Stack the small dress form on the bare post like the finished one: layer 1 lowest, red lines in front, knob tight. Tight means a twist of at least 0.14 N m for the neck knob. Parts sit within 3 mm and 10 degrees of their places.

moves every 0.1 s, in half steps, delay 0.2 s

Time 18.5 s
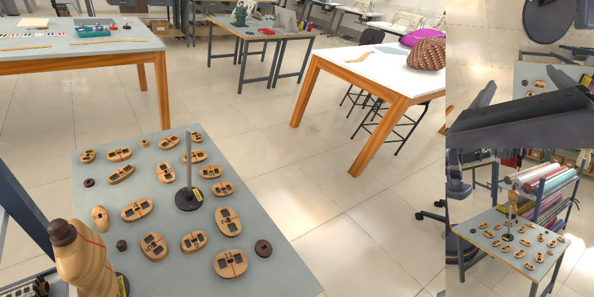C541 R593577285501600500434500425110e559500210

hold
R500494500
R500480500e500482500
R500464500e500464500
R498454499e500456500
R498452499e499458498
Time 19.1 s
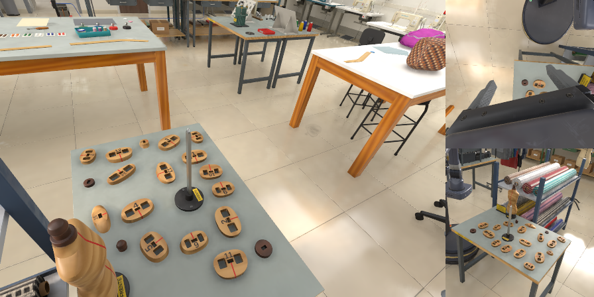C541 R593574285501600500434501425110e559499210

R500456500e500460500
R500468500e501460502
Re501474502
hold
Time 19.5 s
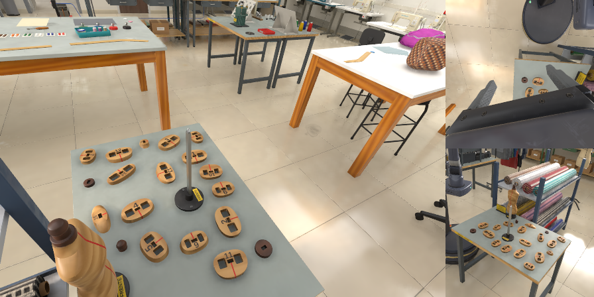C541 R593564285501600500434501425110e559489210

hold
hold
hold
hold
B499498502
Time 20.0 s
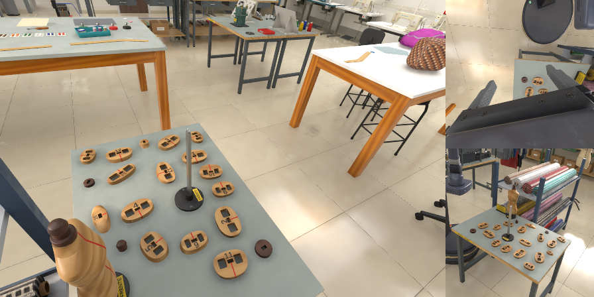C541 R593564285501600500434500425110e559486210

B496494505
B494489509
B491484513
B489480517
B487476520
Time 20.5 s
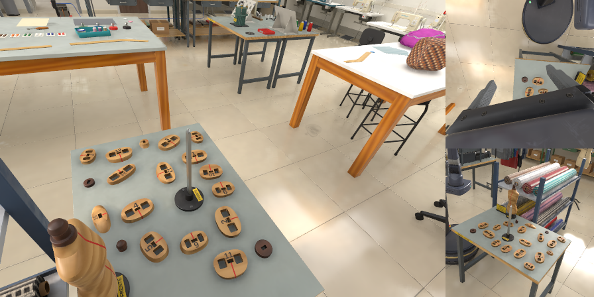C541 R594564286501600500435501424110e561486211

B485472523
B482467527
B480463531
B479460534
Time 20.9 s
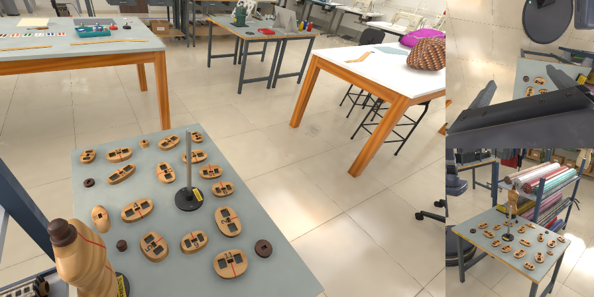C541 R599564292501600500440501420110e570486215

B477456536
B475453539
B474450542
B473447544
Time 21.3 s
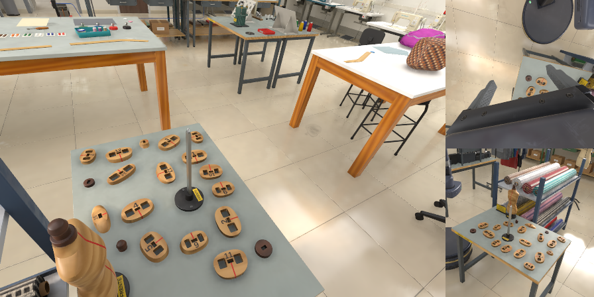C541 R606564303501600500448501415110e585486223

B471443547
R502500501 B470441548
B469439550
B468438551
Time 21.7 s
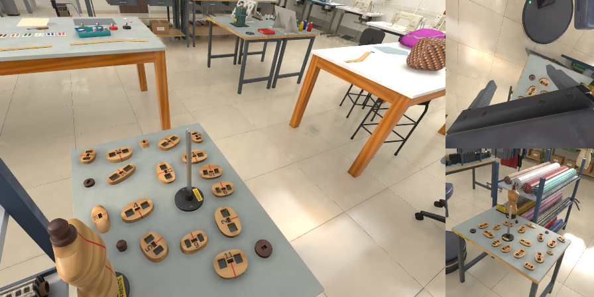C541 R613564318501600500460501408110e604486236

B467437552
B467435553
B467434554
B466433555
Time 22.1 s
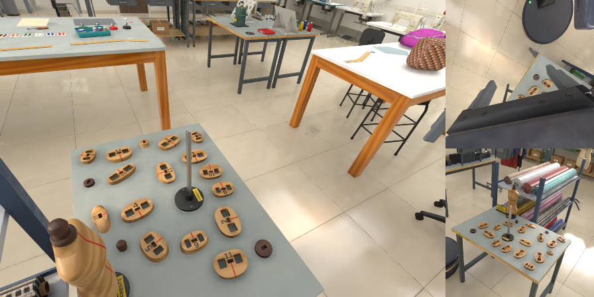C541 R620564336501600500475501403110e623486254

B467435554
B467435554
B467434554
B467435553
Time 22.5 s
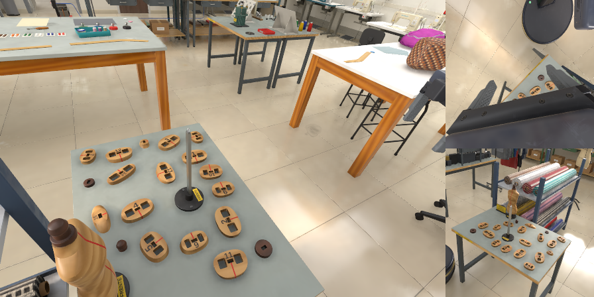C541 R624564357501600500491500400110e640486276

B468437553
B469438552
B470441549
B470442547
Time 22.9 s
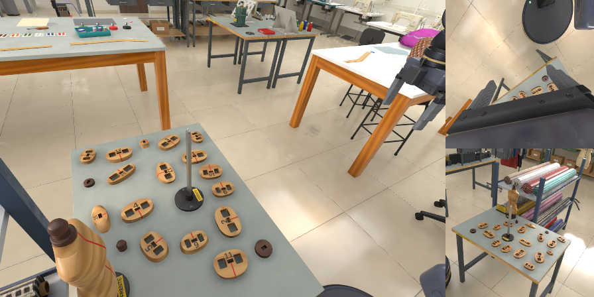C541 R623564377501600501508500400110e653486301

B471446545
B473448544
B474451541
B475453538
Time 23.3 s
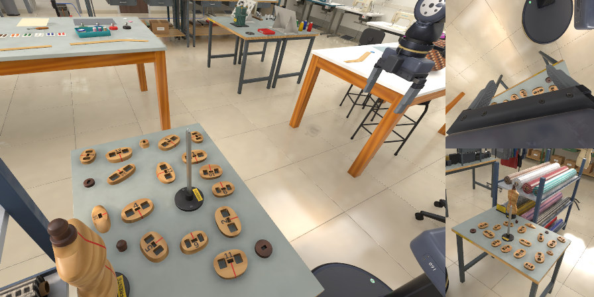C541 R621564395501600501522500402110e661486324

B477457535
B480461533
B482464530
B483469525
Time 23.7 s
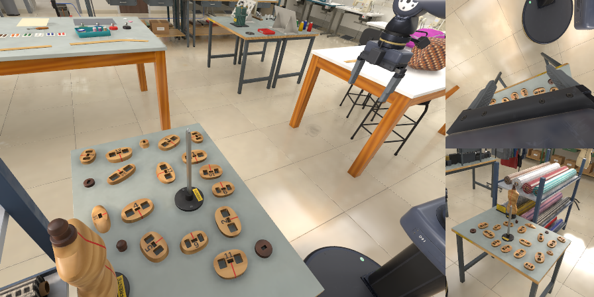C541 R617564410501600501533500406110e665486343

B485473522
B488478519
B490482515
B492486512
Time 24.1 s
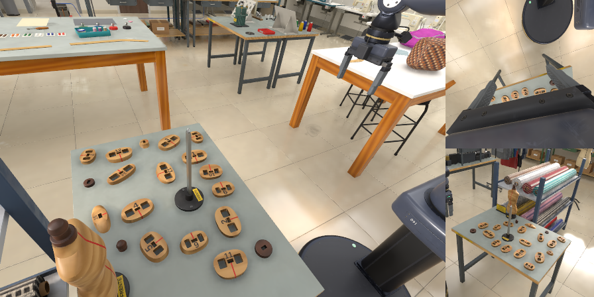C541 R613564419501600501541500409110e666486357

B495491508
B498496504
B501497501
B505493500
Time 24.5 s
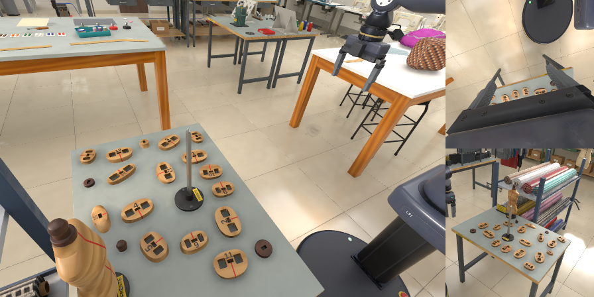C541 R610564423501600501544500410110e666486363

B509486500
B514479499
B519473499
B524467500
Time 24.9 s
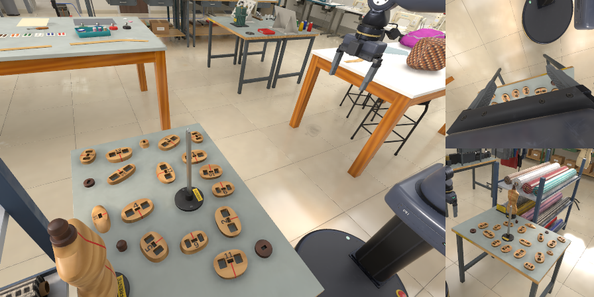C541 R607564425500600501544501410110e663486365

B527461500
B530456499
B533452499
B536448500
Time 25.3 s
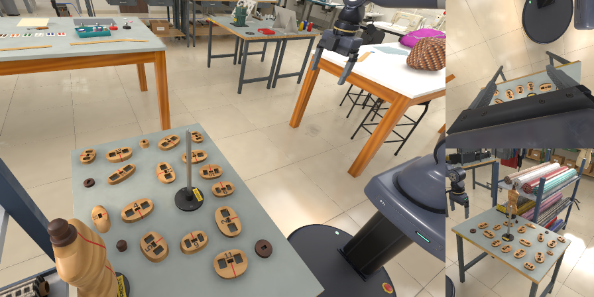C541 R592564433500600501544501410110e648486373

B537446500
B539444499
B540442499
B540443500
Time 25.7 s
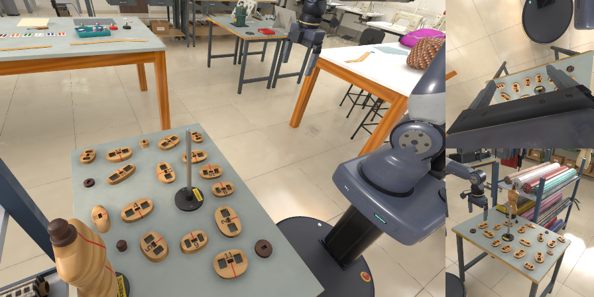C541 R569564446501600501544500410110e625486387

B539444500
B539444499
B537446499
B534450500
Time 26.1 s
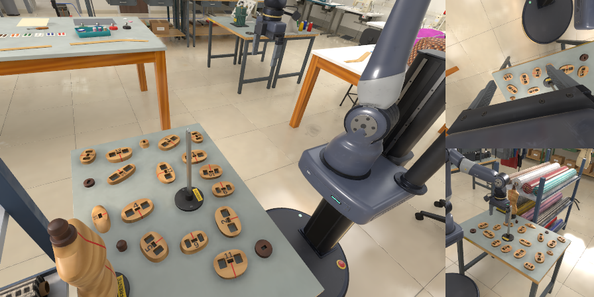C541 R542564461501600501544500410110e598486401

B532454500
B529459500
B525464499
B521469499
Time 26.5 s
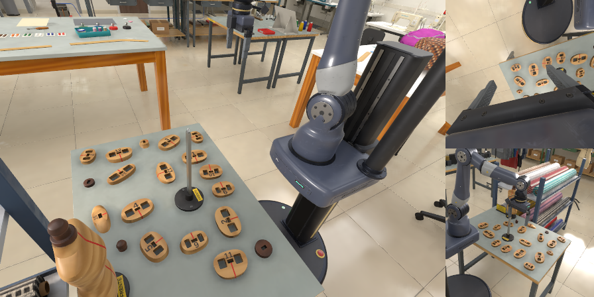C541 R518564475501600501544500410110e574486415

B517475500
B512483500
B507490500
hold
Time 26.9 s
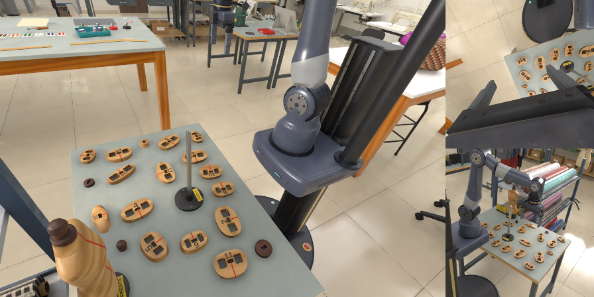C541 R504564483501600501544500410110e559486423

hold
hold
hold
hold
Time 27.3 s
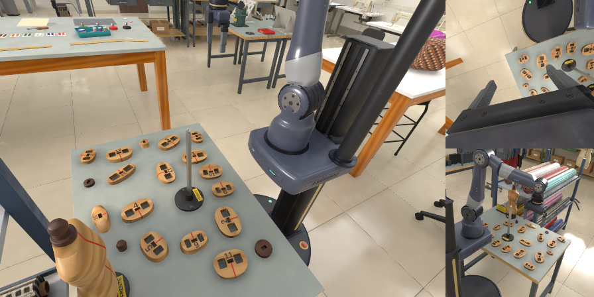C541 R501564485501600501544500410110e557486424

R506514471499502496460
R514530440501504492500
R521538416500504488500
R526544406500504486500
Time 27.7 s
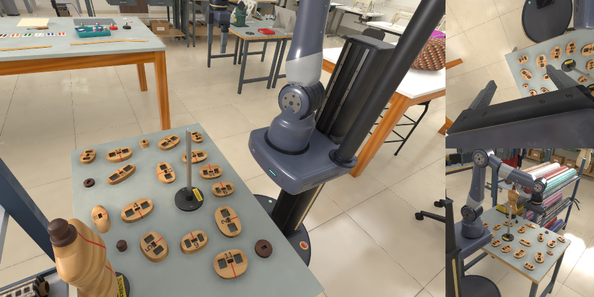C541 R502566480503600501543499410101e558485421

R527548402500504486500
R527550402500504486500
R525550402500504486500
R525550402498504486500
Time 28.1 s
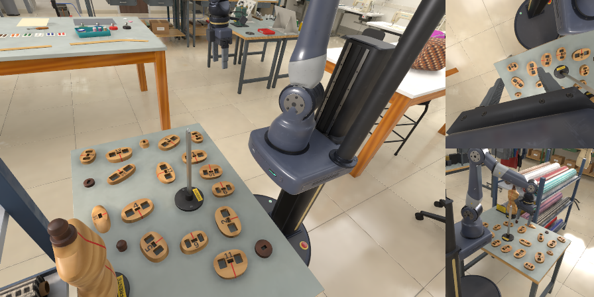C541 R507575463511599501540497408070e562484416

R524548404498504486500
R524550404498506486500
R524552404498506486500
R526554404500504486500
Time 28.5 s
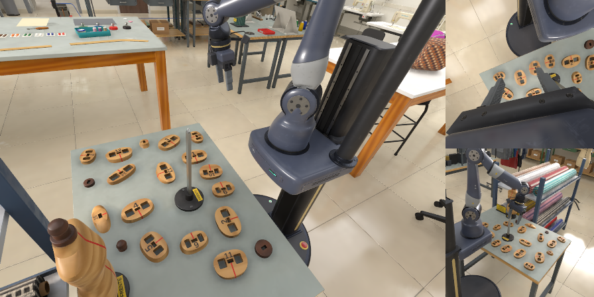C541 R512586442522598501537493407070e565484412

R526554406500504488500
R526554406500506488500
R524556406500506486500
R522558406502506486500
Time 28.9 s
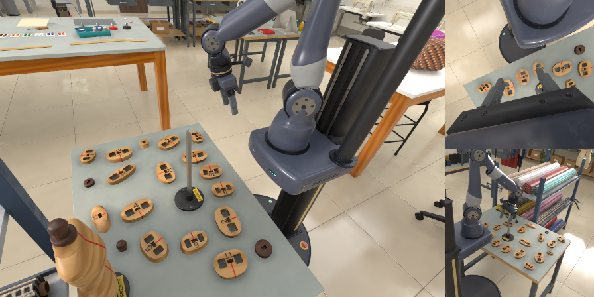C541 R518598421532595502533491406070e560485411

R522558408502506488500
R522558408502508488500
R520558409502508488500
R520560411502506488500
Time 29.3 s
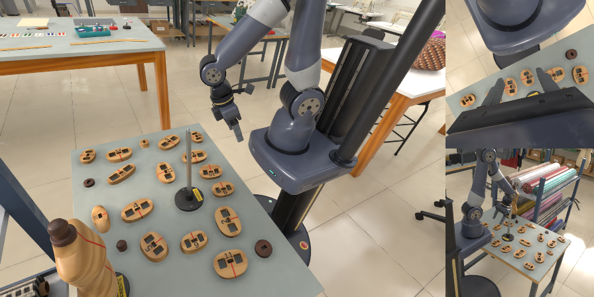C541 R523611400541591503528490405070e545487406

R521562413503506490500
R522564410505508489500
R522564410505508489500
R523566412505506489500
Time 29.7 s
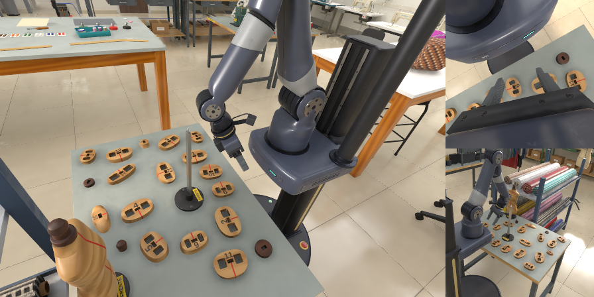C541 R528624381549587504523492403070e529496392

R521566413505506489500
R519566413505508489500
R517566411505508489500
R517566411505508489500
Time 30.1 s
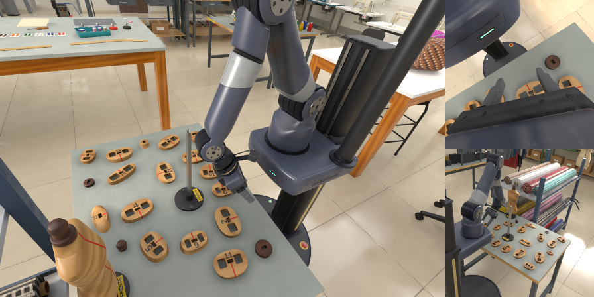C541 R533638362557582507518495402070e520509373

R523568412505508489500
R528568422505508489500
R529558448
R529546474500504498500
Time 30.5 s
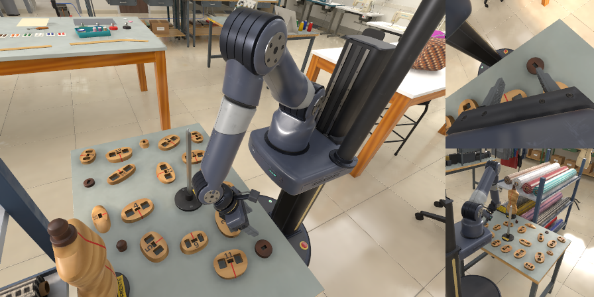C541 R538652343564577508513499401070e516526355

R517526490498502498500
R504508497
hold
hold
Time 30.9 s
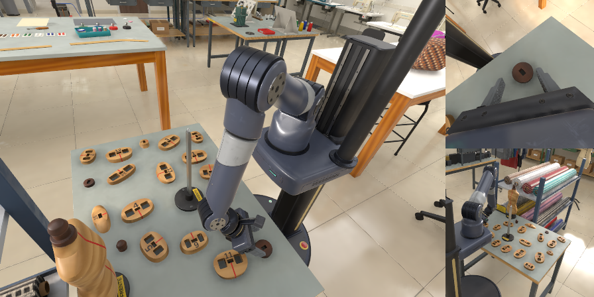C541 R544662335566574508511501401070e517537346

hold
hold
R501498504
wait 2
R500498502
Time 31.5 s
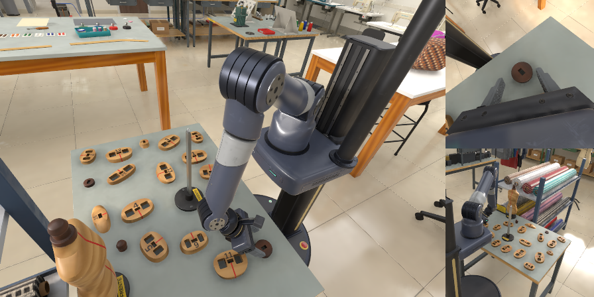C541 R543662335567574507511500401070e517537346

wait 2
R506508499500504500500
R512520496500508502500
R520526499500508502500
R527528503
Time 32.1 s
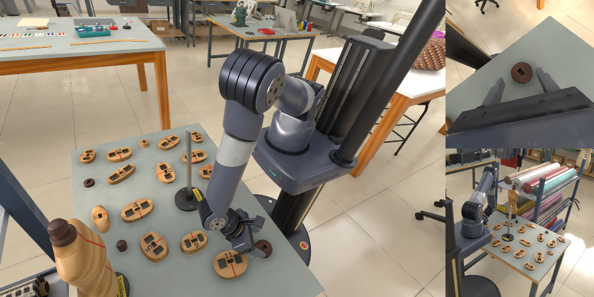C541 R544664335567574506508500400070e517537346

R525526503
R518520502
R510510503
hold
